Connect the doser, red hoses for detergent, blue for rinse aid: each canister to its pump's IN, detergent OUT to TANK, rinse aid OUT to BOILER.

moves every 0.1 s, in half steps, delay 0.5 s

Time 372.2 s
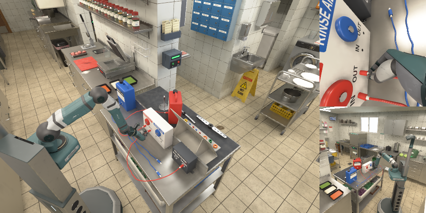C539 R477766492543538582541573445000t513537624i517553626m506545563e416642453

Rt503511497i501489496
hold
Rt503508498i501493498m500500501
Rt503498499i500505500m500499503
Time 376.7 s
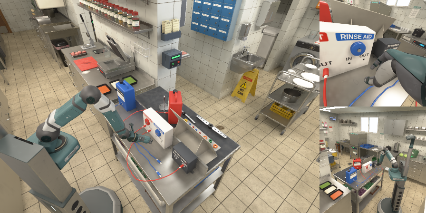C539 R481754460516589542597494476017t515524624i515569625m506543574e414628433

R510504482471476490500
R508504481471476490500
R508502481471476490500
R510504482471476490500
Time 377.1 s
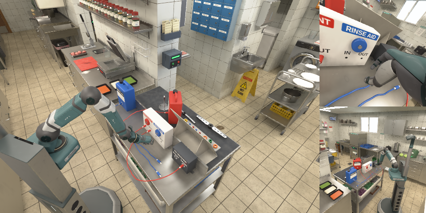C539 R483754455517595526599484496017t515524624i515569625m506543574e415628432

R510506485470476491500
R510510485470476491500
R511512488470476491500
R512514489471476490500
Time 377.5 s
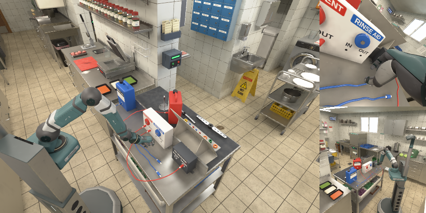C539 R485755451521597508596478517017t515524624i515569625m506543574e416629431

R512514489471476490500
R512516489470476491500
R511516491471476492500
R512516489471478492500
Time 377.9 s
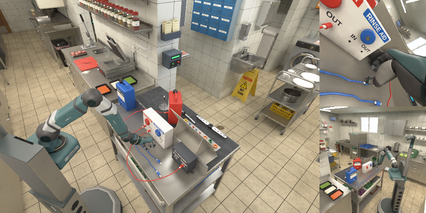C539 R488757447527596491590478539017t515524624i515569625m506543574e417630430

R512516489472478491500
R511516491472478491500
R510512492474480492500
R507510493480484494500
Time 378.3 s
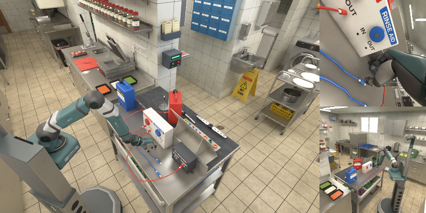C539 R491760444536590477580483558017t515524624i515569625m506543574e419633430

R506510492485488494500
R503506495491492496500
hold
hold
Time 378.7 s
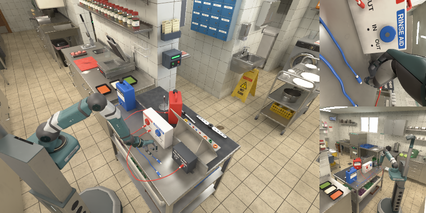C539 R494763442546582466568492572017t515524624i515569625m506543574e421637430

hold
hold
R510522492500502500500
R520546485500504500500
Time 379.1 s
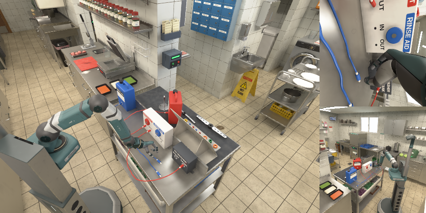C539 R495764440552576461563497578017t515524624i515569625m506543574e423639430

R525558481500504500500
R524552483500504500500
R519542486500504500500
R514530490
R509516494
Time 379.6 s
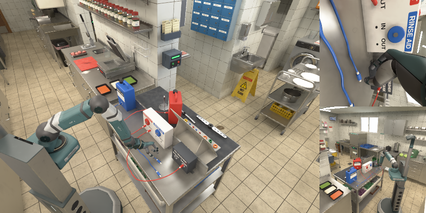C539 R496767439551576461563497577017t515524624i515569625m506543574e423641430

R504506498
Rt501500500
hold
Rt502500500
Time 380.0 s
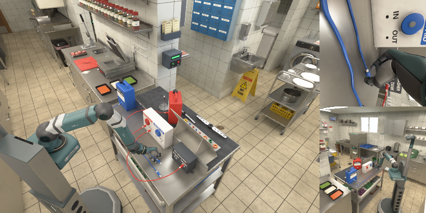C539 R501777436550577459565497576017t515524624i515569625m506543574e428652429

hold
Rt502504500i500495500
Rt501504500
Ri500495500
Rt501504500i500495500
Rt501504500i500495500
Rt502504500i501494500
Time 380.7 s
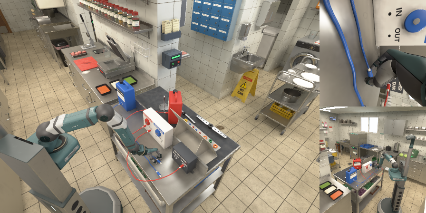C539 R502779435550576459566497575017t514525624i515569625m506543574e429654428

Rt502504500i501494500
Rt501504500i501493500
Rt501504500i501493499
Rt501503499i501493498
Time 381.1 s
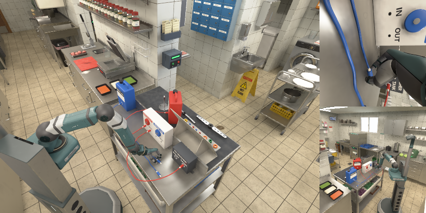C539 R502779435550576459566497575011t514528624i515564626m506543574e429654428

Rt502512496i503486494m500500498
Rt503520493i504479491m500500497
Rt503522492i504478490
Rt503522492m500500497
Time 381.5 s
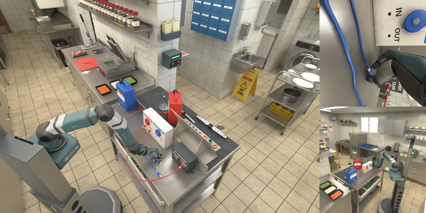C539 R502778435550576459566497575005t514531624i515560626m506543574e429654428

Rm500500497
Rm500500497
Rm500500497
R497498501
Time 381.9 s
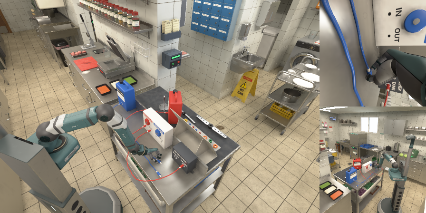C539 R502778435550576459566497575003t515532624i517557626m506543573e429654428

R496476502498498503500m500500497
R493448507497496505500
R486430517490490508500t503515495i501484494m500500497
R480430525482482512500t503509498i500490497m500500497
R479446527478476514500t504510497i501489496m500501498
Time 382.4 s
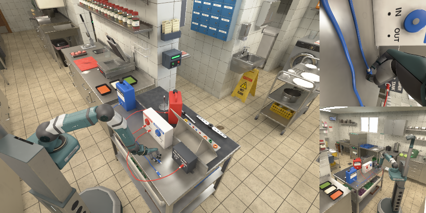C539 R502778435550576459566497575003t514533624i517557626m506543568e429654428

R479462527477474513500t503513496i502486495m500501498
R480476525476474510500t502510497i502490496m500501499
R481484524477474509500i501490497m500501499
R481488524477474509500
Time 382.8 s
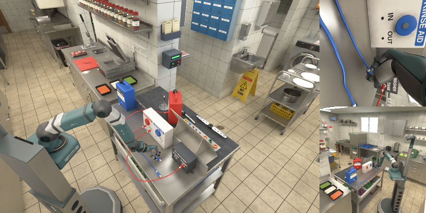C539 R500770437549576458563502578003t514533624i517557626m506543565e425645429

R481488524479474510500
R481486524480472508500
R481486524480472508500
R481486524480470508500
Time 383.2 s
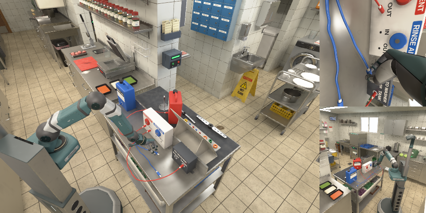C539 R496761442551573455547520586004t516532624i516557626m506544563e420635431

R481488524480470508500
R479492524481470506500
R480496525483470503500
R479502527483468500500
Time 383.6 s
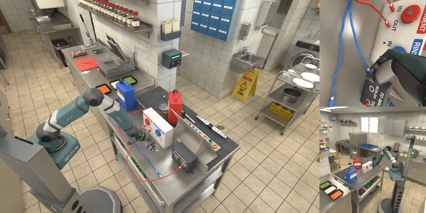C539 R492758447555569454528536589005t516532624i516558626m506545562e417631434

R480506530484468499500t500510497i502489496
R480508530484468499500
R478510529485468497500
R477510530485468497500
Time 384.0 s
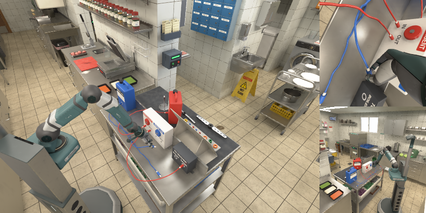C539 R489755452562566457507550586005t516532624i516558626m506545562e414628437

R479510531485468497500
R481512531485468497500
R484516530486468495500
R491522530487470494500
